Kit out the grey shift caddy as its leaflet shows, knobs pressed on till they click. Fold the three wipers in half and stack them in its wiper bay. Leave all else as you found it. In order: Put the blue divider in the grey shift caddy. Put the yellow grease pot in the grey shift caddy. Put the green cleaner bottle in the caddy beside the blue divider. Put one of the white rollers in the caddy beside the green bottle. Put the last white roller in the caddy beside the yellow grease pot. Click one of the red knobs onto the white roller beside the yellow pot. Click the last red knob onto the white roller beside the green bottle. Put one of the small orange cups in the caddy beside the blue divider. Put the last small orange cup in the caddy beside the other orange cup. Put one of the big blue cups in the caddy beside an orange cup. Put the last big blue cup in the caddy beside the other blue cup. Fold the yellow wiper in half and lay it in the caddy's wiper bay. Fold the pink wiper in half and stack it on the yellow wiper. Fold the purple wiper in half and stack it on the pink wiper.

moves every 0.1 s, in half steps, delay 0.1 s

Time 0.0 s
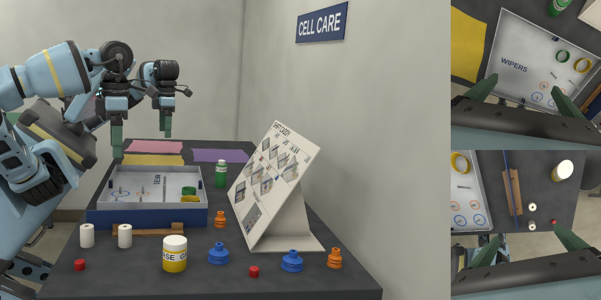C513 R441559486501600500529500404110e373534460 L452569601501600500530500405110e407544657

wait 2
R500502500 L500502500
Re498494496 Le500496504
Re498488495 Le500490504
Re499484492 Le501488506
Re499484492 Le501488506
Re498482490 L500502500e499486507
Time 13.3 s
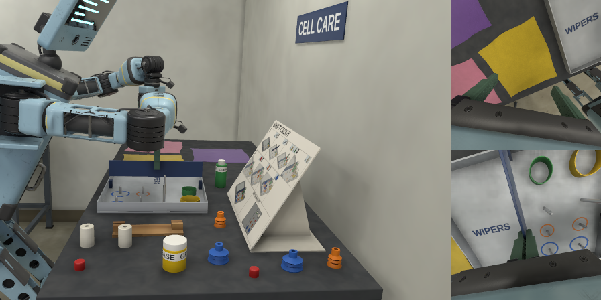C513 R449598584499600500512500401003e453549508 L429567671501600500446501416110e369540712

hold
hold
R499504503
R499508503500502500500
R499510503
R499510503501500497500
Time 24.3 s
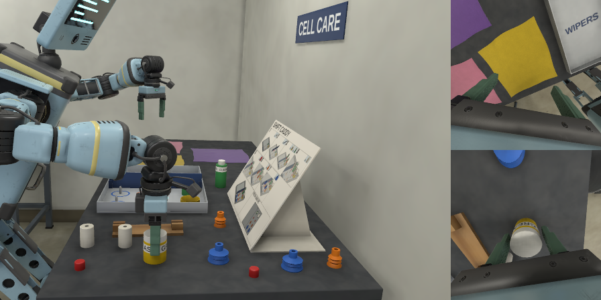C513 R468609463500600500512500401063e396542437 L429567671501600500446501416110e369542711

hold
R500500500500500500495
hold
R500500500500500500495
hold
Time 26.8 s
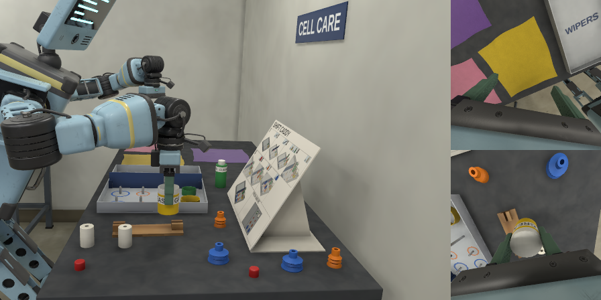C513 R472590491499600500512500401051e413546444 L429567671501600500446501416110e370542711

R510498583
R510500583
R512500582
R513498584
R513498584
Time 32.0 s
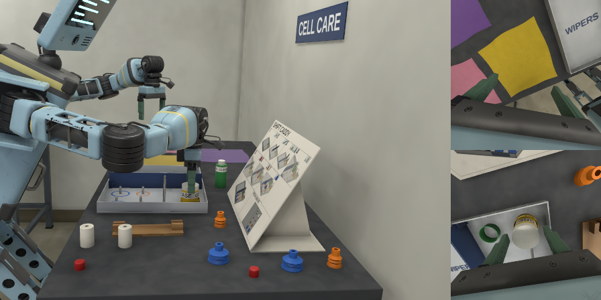C513 R481601549499600500512500401070e445556481 L429567671501600500446501416110e370542711

R508442523500500496500e512468523
R517450547500500491500
R522474565500500489500
R529490575501500488500
R530500578503500488500
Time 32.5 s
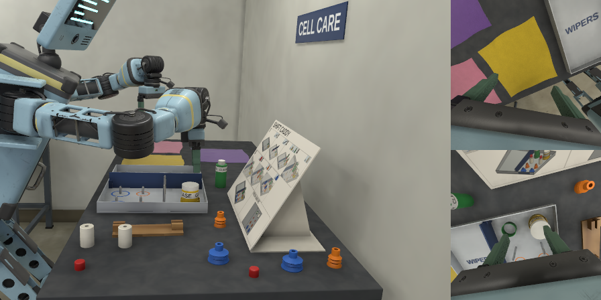C513 R485589560506600501512500401070e449549490 L428567671501600500446501416110e370542711

R528500579502500486500
R528500579502500486500
R529500581502500486500
R529500581502500486500e505488572
R528498579502500486500
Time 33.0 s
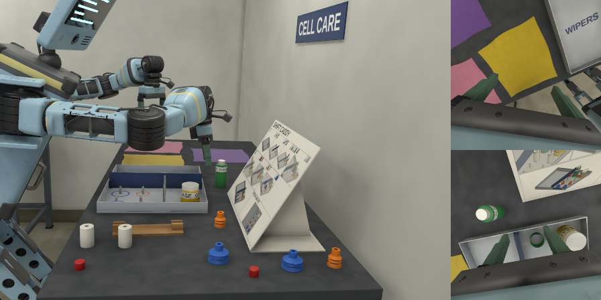C513 R493589582518598502512500401070e453549509 L429567671501600500446501416110e370542711

R526498574502500486500
R523500566501500488500
R519500553502500490500
R516500541503500492500
R512500527502500495500
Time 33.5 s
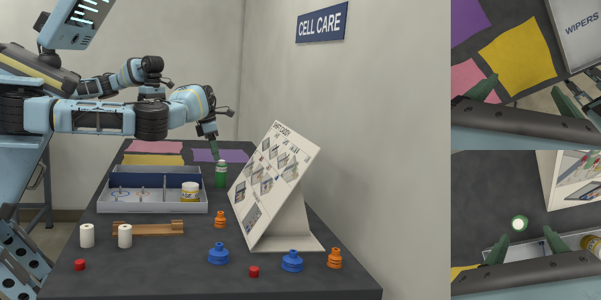C513 R500589599528596503512500401070e453546527 L429567671501600500446501416110e369542711

R506500515500500496500 L500500500
R503500507
hold
hold
R500500500
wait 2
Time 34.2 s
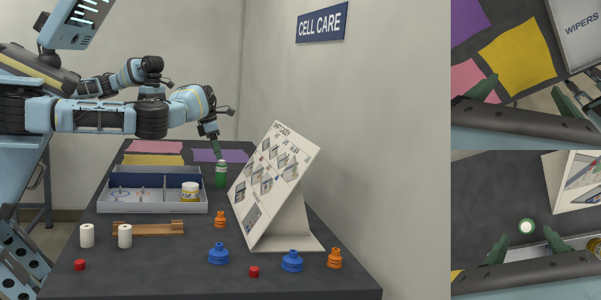C513 R501589603530595504512500401070e452546531 L429567671501600500446501416110e369542711

R502506499
R504514500500500500497
R509528500
R511538500500500500494
R513544499
R513544501500500500496
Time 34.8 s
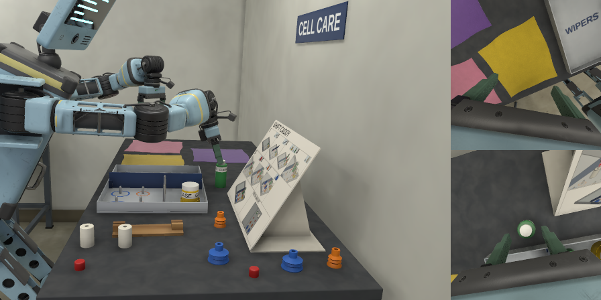C513 R503595603530595504512500401063e452549532 L429567671501600500446501416110e369542711

R514540502e497514508
R512538503e497512508
R510526502e498510505
R504518500e499506503
R502508499
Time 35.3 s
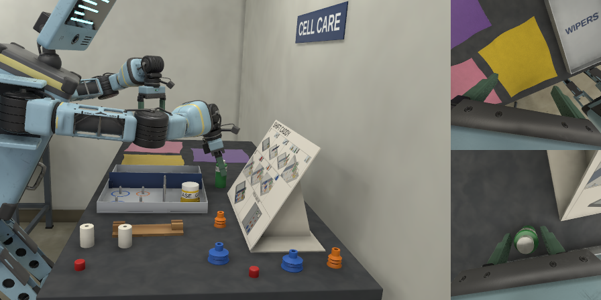C513 R506605603530595504512500401059e451553534 L429567671501600500446501416110e370542711

R502502499500500500497
hold
hold
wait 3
R500500500500500500495
hold
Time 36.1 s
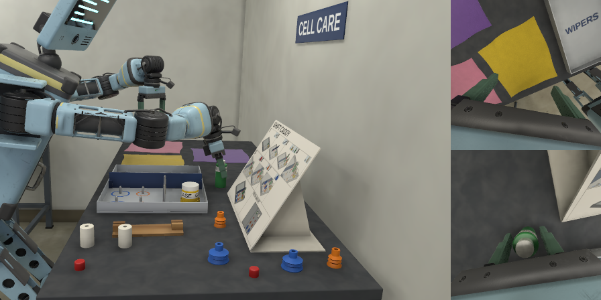C513 R506606603530595504512500401056e451554534 L429567671501600500446501416110e370542711

R500500500500500500495
hold
R500500500500500500495
hold
R500500500500500500495
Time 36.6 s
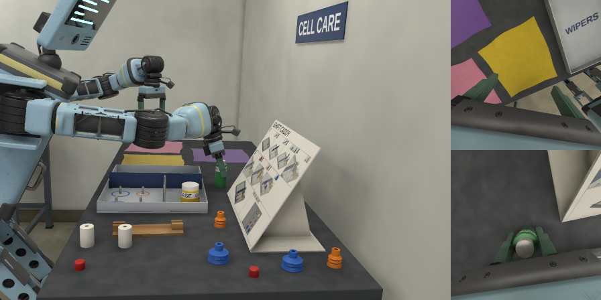C513 R506606603530595504512500401042e451554534 L429567671501600500446501416110e370542711

hold
R500500500502500499495
hold
R500500500500500500495
hold
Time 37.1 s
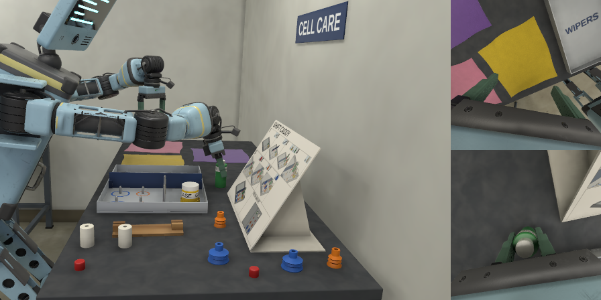C513 R506606603531595504512500401039e451554534 L429567671501600500446501416110e370542711

hold
R500494500
R500486500500500500504
R500474500
R500462500
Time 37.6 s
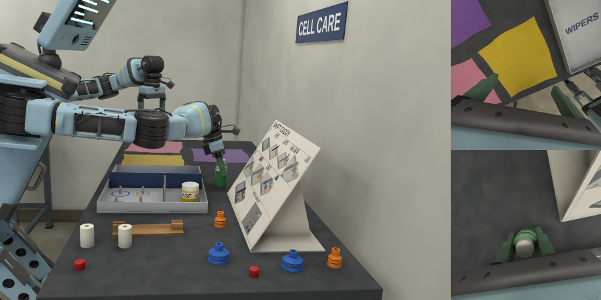C513 R506605603530595504512500401039e451553534 L429567671501600500446501416110e370542711

R500446500
R497436499
R494428496
R487430486
R471452465e509478452
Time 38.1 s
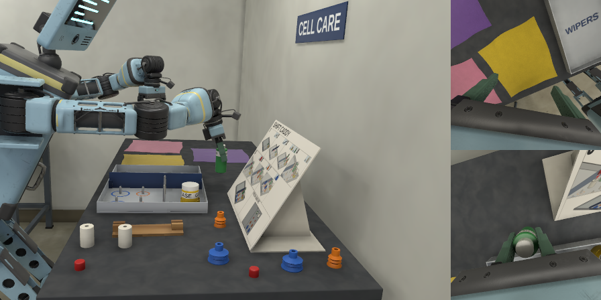C513 R506590602530595504512500401039e452546534 L429567671501600500446501416110e370542711

R454480446e511494425
R447498434e509506415
R445502435
R445504435
R444502437
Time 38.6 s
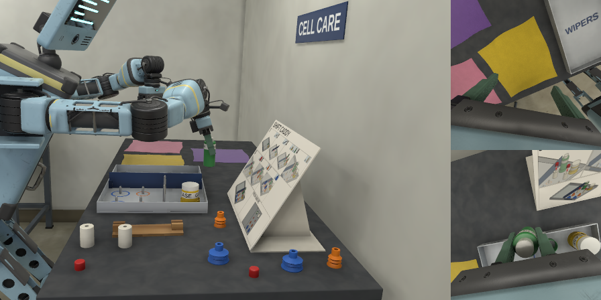C513 R494583589531595504512501401039e454545515 L429567671501600500446501416110e370542711

R444506437
R449514439
R467534460e491514454
R483554481
R493556494
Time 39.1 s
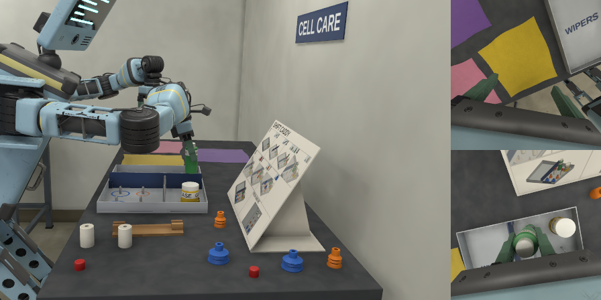C513 R481587574531595504512501401039e451548497 L428567671501600500446501416110e370542711

R498544501
R500528500
R500516500
hold
R500502500
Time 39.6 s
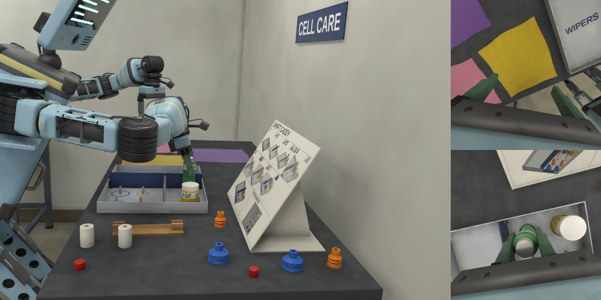C513 R480597573530595504512500401039e451553496 L429567671501600500446501416110e370542711

hold
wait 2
R501502502
R501506502
R501512502
R500514500
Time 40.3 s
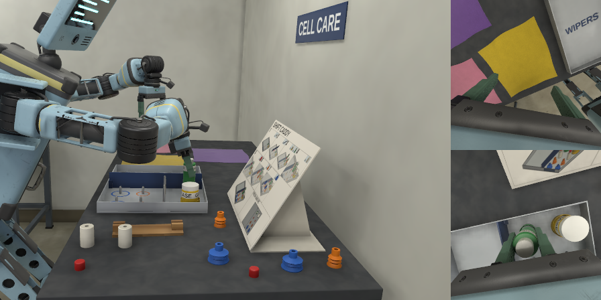C513 R480599573530595504512500401039e451554496 L429567671501600500446501416110e370542711

R500516500
R500516500
R500516500
R500516500
R500512500
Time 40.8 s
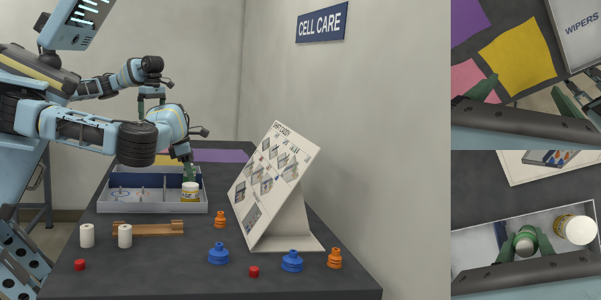C513 R480603573530595504512500401039e450556496 L429567671501600500446501416110e370542711

R500508500
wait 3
R500502500
R500502500500500500518
R500500500
hold
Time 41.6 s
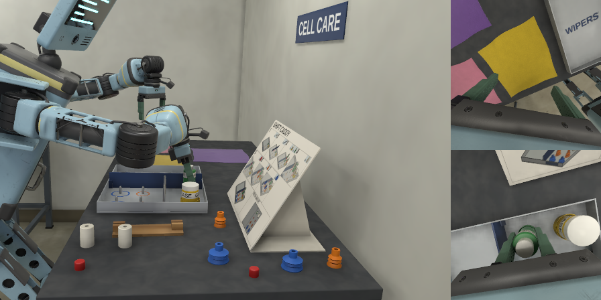C513 R480604573530595504512500401043e450557496 L428567671501600500446501416110e370542711

hold
hold
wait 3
R498494501
R496488500
R493474499
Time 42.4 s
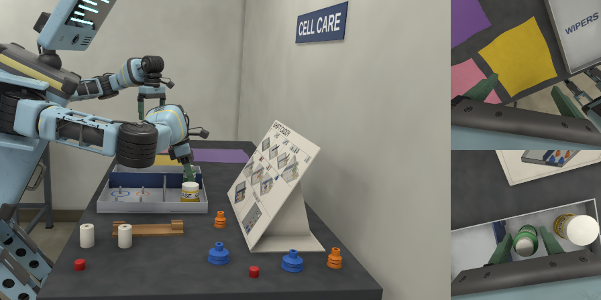C513 R480603573530595504512500401057e450557496 L429567671501600500446501416110e370542711

R490462498e502476495
R485448496
R480440489
R477446468499500503500
R474460446498500505500
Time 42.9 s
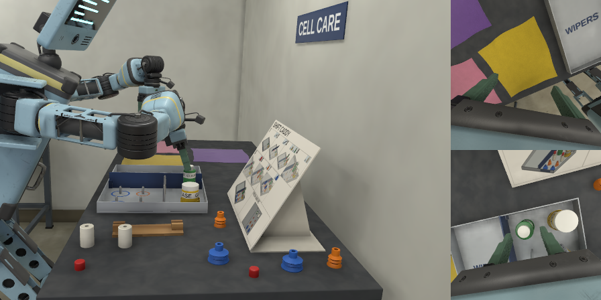C513 R476590572530595504512501401057e451551495 L429567671501600500446501416110e370542711

R475478428499500507500
R475494419500500509500
R476502416498500510500
R476504416497500508500e461492426
R477502418499500507500
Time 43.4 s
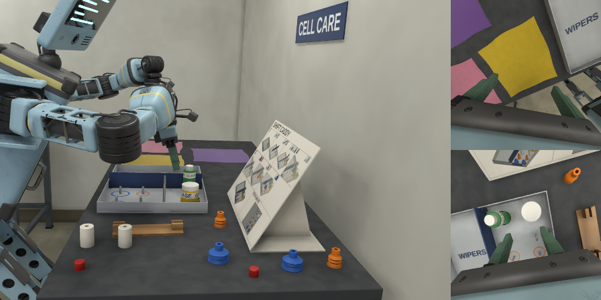C513 R469586551523597503512500401057e444549477 L429567671501600500446501416110e370542711

R476502416500500509500
R476504416498500510500
R477502418498500510500
R475502419497500508500
R474502417497500508500
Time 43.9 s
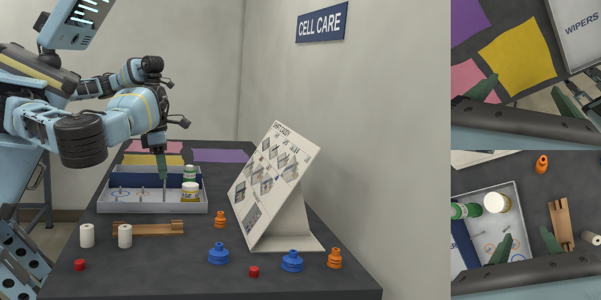C513 R462587528516599502512500401057e430547457 L429567671501600500446501416110e369542711

R476502416500500509500
R476502416500500509500
R477502418497500508500
R477502418497500508500
R477502418500500509500
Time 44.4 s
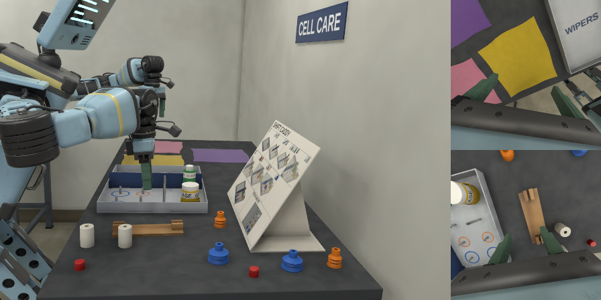C513 R455587505509600501513500401057e410544443 L429567671501600500446501416110e369542711

R477500418500502509500
R477502418497502508500
R478508420497500508500e434494479
R483526437499500507500
R488542457500500504500
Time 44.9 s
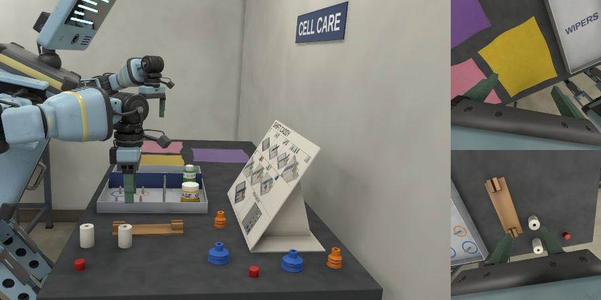C513 R449589483502600500512500401057e390540435 L428567671501600500446501416110e369542711

R493548479
R498542495
R500530500
R501518502
R501508502
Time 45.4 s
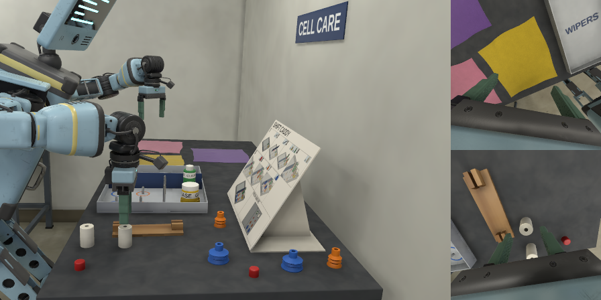C513 R447599479500600499512499401057e385539434 L429567671501600500446501416110e370542711

hold
hold
R500506500
R500514500500500500497
R500526500
R500536500500500500494
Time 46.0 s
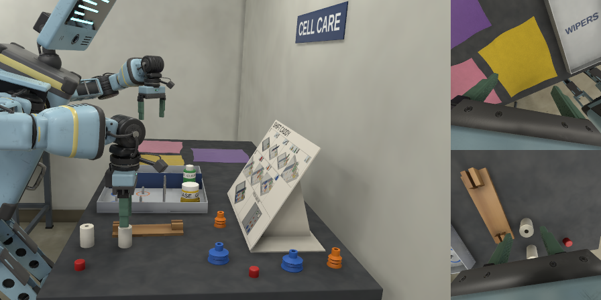C513 R447601479500600499512499401056e386539434 L429567671501600500446501416110e370542711

R498538501
R498534501
R500524500502500499500
R500516500
R500508500
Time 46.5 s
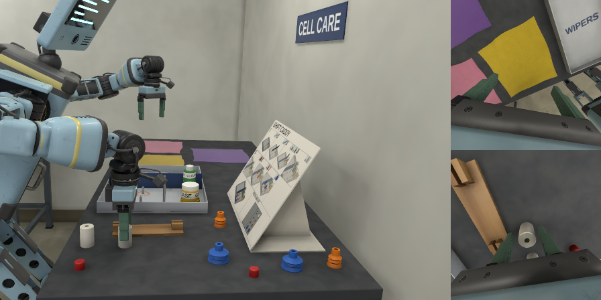C513 R447610479500600500512500401050e387540434 L429567671501600500446501416110e370542711

R500502500500500500497
hold
hold
hold
hold
R500500500500500500496
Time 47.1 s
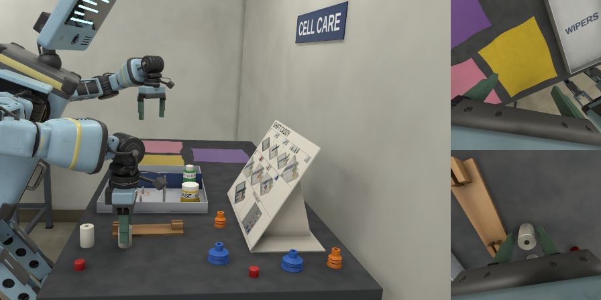C513 R447612479500600500512500401047e387540434 L429567671501600500446501416110e370542711

hold
R500500500500500500496
hold
R500500500500500500496
hold
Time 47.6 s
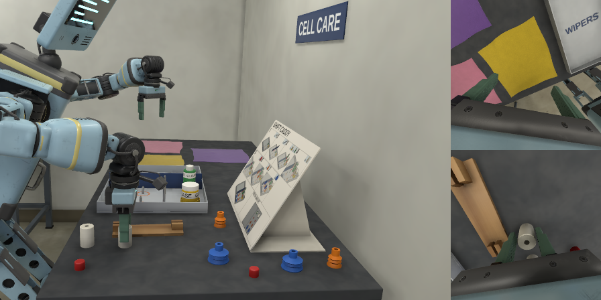C513 R447612479500600500512500401035e387540434 L429567671501600500446501416110e370542711

R500500500500500500496
hold
R500500500500500500496
hold
R500500500500500500496
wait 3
R500494500
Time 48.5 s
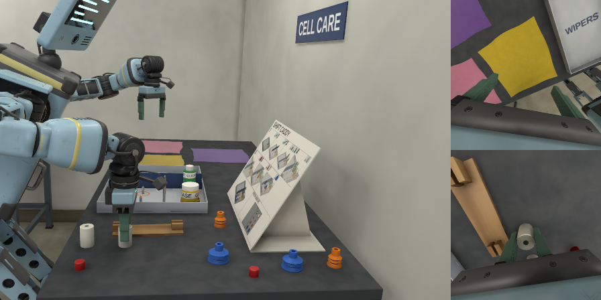C513 R447612479500600500512500401031e387540434 L429567671501600500446501416110e370542711

R500486500
R500472500
R500458500
R500442500
R501432502
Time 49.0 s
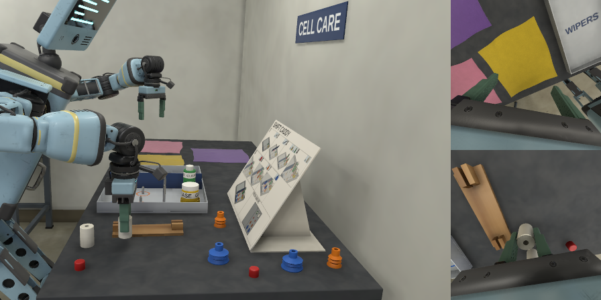C513 R447604479500600500512500401031e386539434 L429567671501600500446501416110e370542711

R501428517
R502432534498500501500
R506454559
R510480577
R511494585
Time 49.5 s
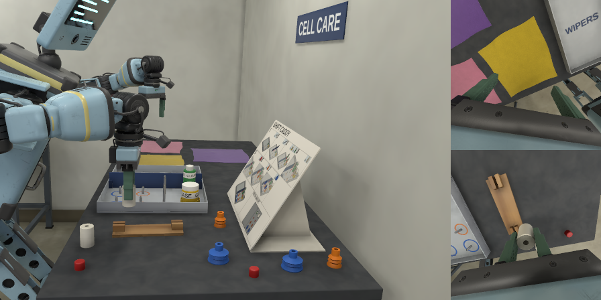C513 R448588489500600500512500401031e391540435 L428567671501600500446501416110e370542711

R509500586
R509500586
R510500587e579512541
R509500586
R510498587
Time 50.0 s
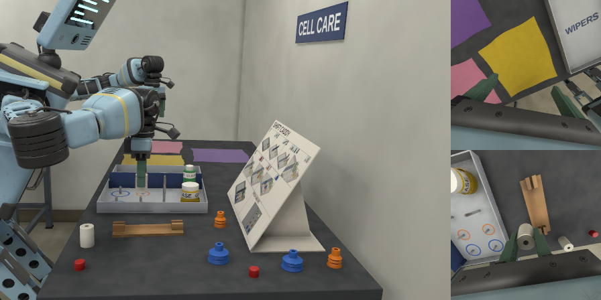C513 R451587513500600500512500401031e414545445 L429566671501600500446501416110e369542711

R509500586
R509500586
R510500587e566504569
R510500587
R509498586
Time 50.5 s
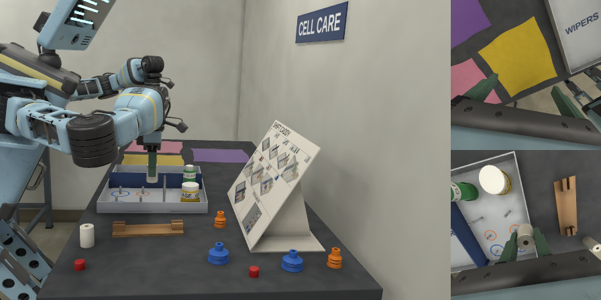C513 R455588539500600500512500401031e437548466 L429567671501600500446501416110e370542711

R509498586
R509500586
R510500587
R509500584
R508502573e523496566
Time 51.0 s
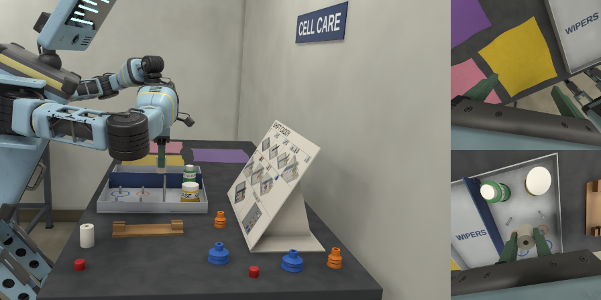C513 R457588561499600500512500401031e447549485 L429567671501600500446501416110e370542711

R505514550
R502524530502498499500
R501526513
R501518502
R500508500
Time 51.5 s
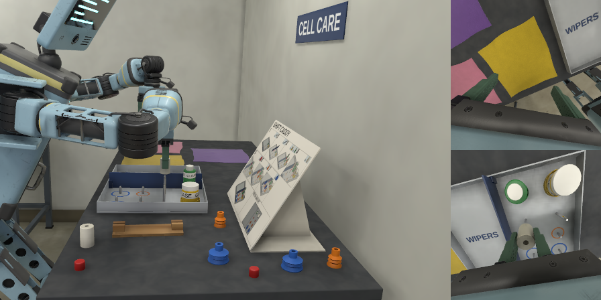C513 R458592571500600500513500401031e451551496 L429567671501600500446501416110e370542711

hold
R500500500
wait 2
R500502500
R500506500
R500508500
R500510500
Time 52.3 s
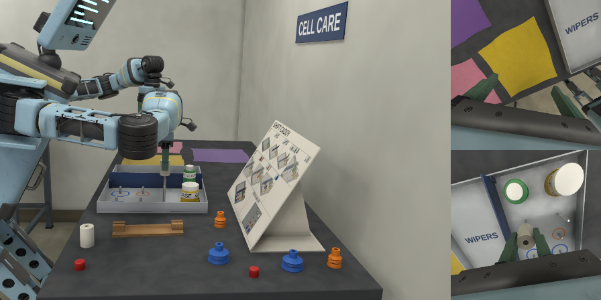C513 R458594571500600500513500401031e451552496 L429567671501600500446501416110e370542711

R500510500
R500510500
R500508500
R500506500
R500504500
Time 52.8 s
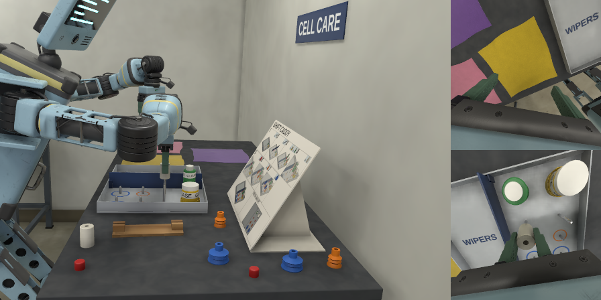C513 R458596571500600500513500401031e451553495 L429567671501600500446501416110e370542711

hold
hold
hold
R500502500
R500504500
R500510500
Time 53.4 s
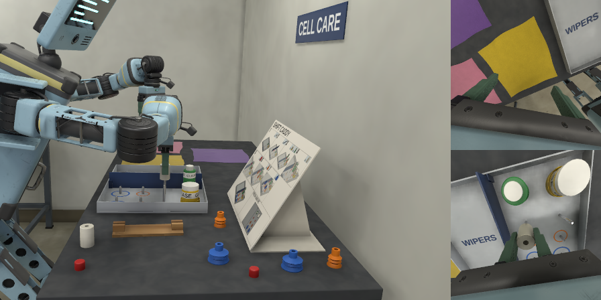C513 R458597571500600500513500401031e451553495 L429567671501600500446501416110e370542711

R500514500
R500520500
R500524500
R500528500
R500528500
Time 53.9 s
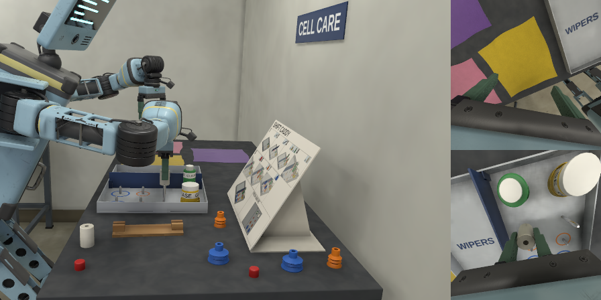C513 R458602571500600500513500401031e450556495 L429567671501600500446501416110e370542711

R500526500
R500524500
R500520500
R500518500
R500512500
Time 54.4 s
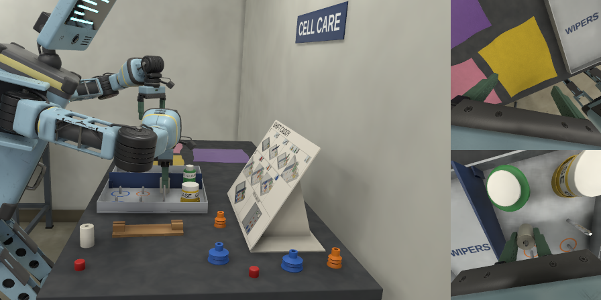C513 R458609571500600500513500401031e449559495 L429567671501600500446501416110e370542711

R501506502
hold
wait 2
R500502500500500500510
R500500500500500500520
hold
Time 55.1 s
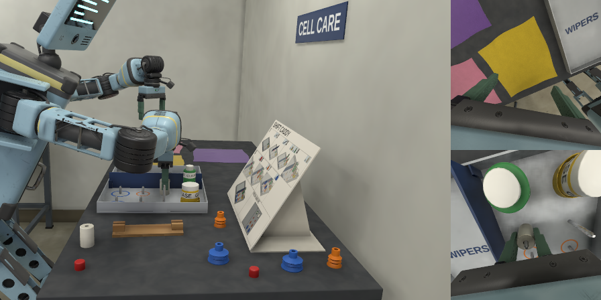C513 R458610571500600500513500401031e449560495 L428567671501600500446501416110e370542711

hold
hold
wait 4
R500494500
R500486500e502486499
R500474500
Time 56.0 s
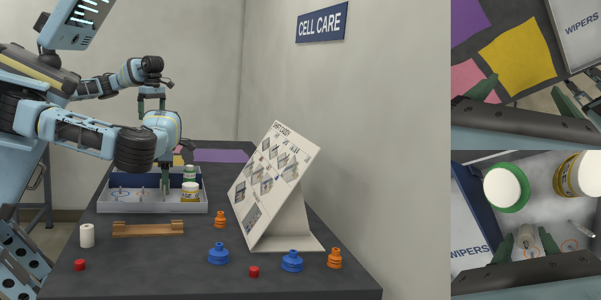C513 R458610571500600500513500401051e449560495 L429567671501600500446501416110e370542711

R500462500
R500446500
R498436495
R491442474
R483458446
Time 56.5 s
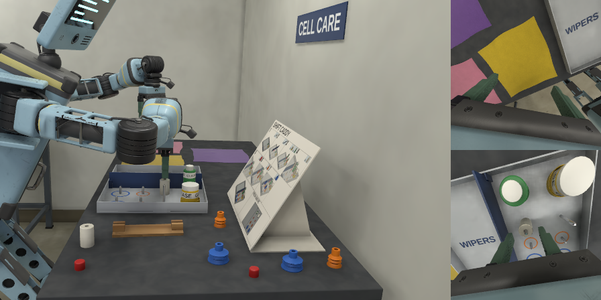C513 R458597571500600500513500401051e450553495 L429567671501600500446501416110e369542711

R477478429
R474494422
R472500421
R472500421500500500503e458490420
R472500421
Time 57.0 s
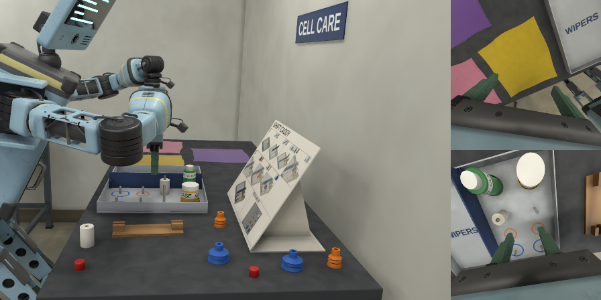C513 R451591550500600500513500401051e441550472 L429567671501600500446501416110e369542711

R473500418
R473502418
R473502418
R472500421
R472500421498502501500
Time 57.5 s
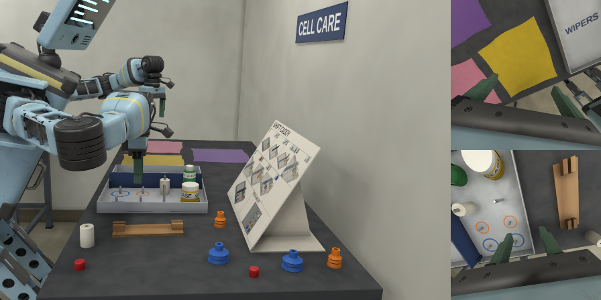C513 R444591530500600501513501401054e427548455 L429567671501600500446501416110e369542711

R472502421
R473500420
R473500420
R472500421500500500503
R472500421e391476467
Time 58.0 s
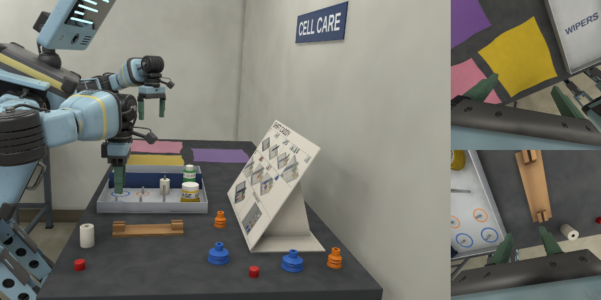C513 R436591507500600500512500401054e402543439 L429567671501600500446501416110e369542711

R473500420e391480476
R474500422e395486485
R474502422
R476510430
R480520441
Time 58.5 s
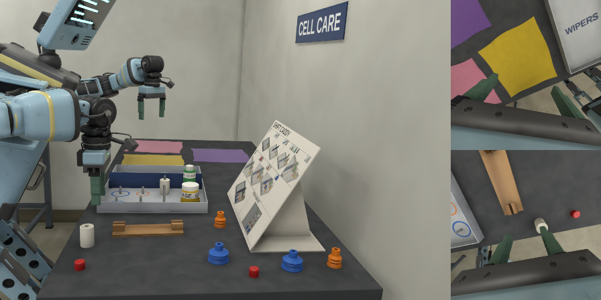C513 R428591485501600500512500401057e372537433 L429566671501600500446501416110e369542711

R489530465
R496536486
R499528498
R500516500
R501508502
